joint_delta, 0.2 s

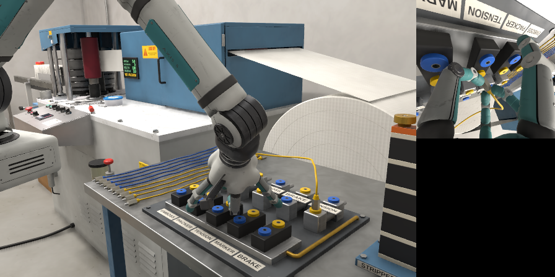R joints 73 40 103 45 60 -138, 345 -421 873, 53 35 -77, 64 43 63, 21, tips 0 -18 132, 89 -29 145, 11 15 133, -11 15 132, -99 -32 141. Torso joints 654. Base. Camera -289 -756 1189, 82 50 -26, 51 -86 -3

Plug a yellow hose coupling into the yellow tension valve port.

R502504498500499497485t500503498i500500500m494498497r507498496l499500499 B500500500
